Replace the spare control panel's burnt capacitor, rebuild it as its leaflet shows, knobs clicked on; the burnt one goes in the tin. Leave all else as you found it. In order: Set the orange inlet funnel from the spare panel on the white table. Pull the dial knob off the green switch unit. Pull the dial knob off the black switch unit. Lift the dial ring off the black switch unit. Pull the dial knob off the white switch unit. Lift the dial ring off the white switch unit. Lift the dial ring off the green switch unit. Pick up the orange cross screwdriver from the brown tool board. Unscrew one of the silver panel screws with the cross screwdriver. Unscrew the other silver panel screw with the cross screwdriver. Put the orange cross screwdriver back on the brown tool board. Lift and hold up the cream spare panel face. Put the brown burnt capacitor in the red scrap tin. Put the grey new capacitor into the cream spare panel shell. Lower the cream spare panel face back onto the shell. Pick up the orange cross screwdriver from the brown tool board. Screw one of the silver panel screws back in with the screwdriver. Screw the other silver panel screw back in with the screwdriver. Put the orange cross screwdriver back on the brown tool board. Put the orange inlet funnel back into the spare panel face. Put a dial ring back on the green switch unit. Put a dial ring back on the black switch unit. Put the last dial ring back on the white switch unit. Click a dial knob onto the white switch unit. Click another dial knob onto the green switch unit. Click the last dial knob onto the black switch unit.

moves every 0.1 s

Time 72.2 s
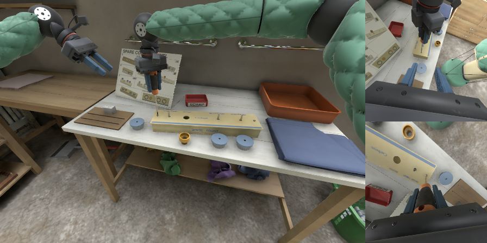C536 R474564395501600500414501449033e591499346 L433543390571571495493500400044e325550298

R502497499501555500500e490484494
R502498499500555501500e489482493
R502498498500556501500
R502498498500556500500e487483493
R503498498500557500500
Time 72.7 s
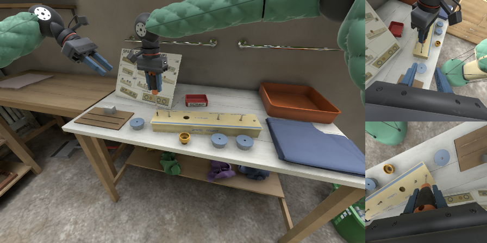C536 R475564395501600500412501548033e588487341 L433543390571571495493500400044e325550298

R502498497501555500500e484481491
R502499497501555500500e482480490
R501500498500538500500
R501504499500513500500
R501504500500483500500e498515510
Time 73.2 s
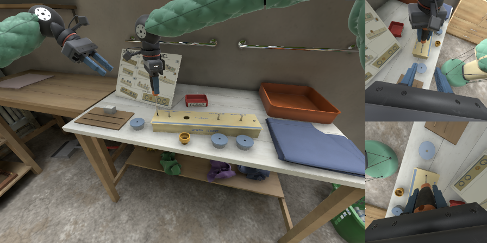C536 R475565394501600500456500590033e584478336 L433543390571571495493500400044e325550299

R501501500500459500500e504524515
R501501501500446500500e507531519
R501501501500443500500e506532519
R500501500500443500500
R500501500500444500500e502530516
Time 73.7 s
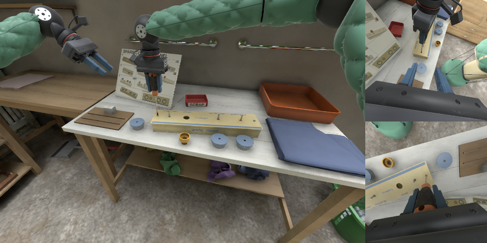C536 R474565395501600500401501514033e588489342 L433543390571571495493500400044e325550299

R500501499500442500500
R500501499500443501500e502528514
R500501499499444500500
R500501499499443500500e498527513
R500501498500442500500
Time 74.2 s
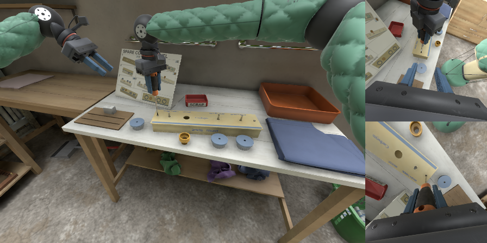C536 R474565395500600500439500421033e591501347 L433543390571571495493500400044e325550298

R500501498500443500500e497525511
R500501498500442500500
R500501498500442500500e497524510
R501501498500443500500
R501501497500443500500e497522508
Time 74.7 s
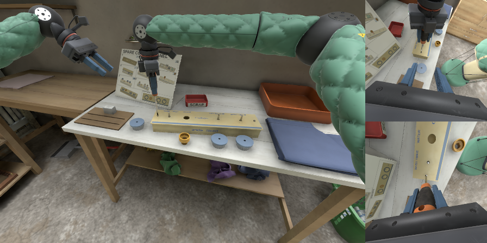C536 R473565394500600500539500408033e593511351 L433544390571571495493500400044e325550299

R502501498500443500500
R502501498500444500500e498521507
R502501498500442500500
R502501498500442500500e498519506
R502501499500444500500
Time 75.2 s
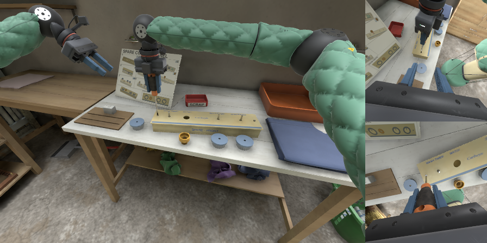C536 R474565393501600500599499487033e593519354 L433543390571571495493500400044e325550299

R502501499500443500500e496519506
R502501499500443500500e497517505
R503501499500445501500
R502501499500462501500
Re497507502
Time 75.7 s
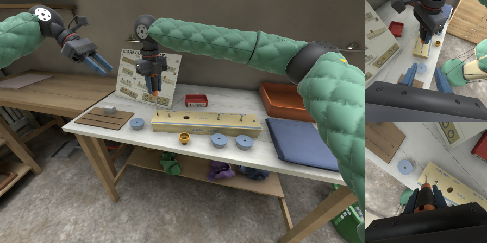C536 R474565393501600500575500567033e594526355 L433544390571571495493500400044e325550298

R501501499500496500500
hold
hold
R501497499500506500500
R502491499500512501500
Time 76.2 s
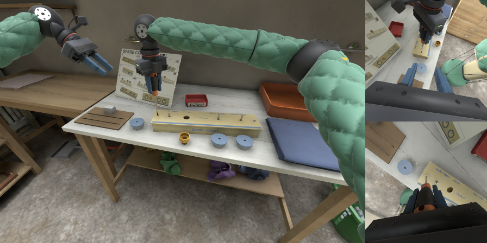C536 R474564393501600500578500563033e594525355 L433543390571571495493500400044e325550298

R505478499501510501500
R509468498501505500500
R513471497500511500500e502486496
R516484497500522500500e506490496
R521494498500533500500e512494495
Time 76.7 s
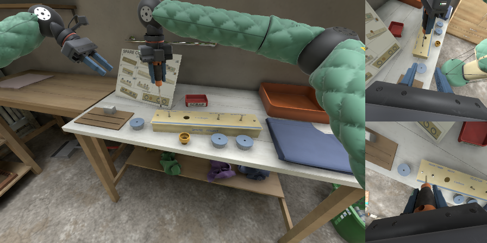C536 R480554393500600500592500538033e598518352 L433543390571571495493500400044e325550298

R525497498500542500500e518494493
R531498497500548500500e522493491
R535497495500551500500e526492489
R536498495500551500500e526492488
R537499496500552500500e526492487
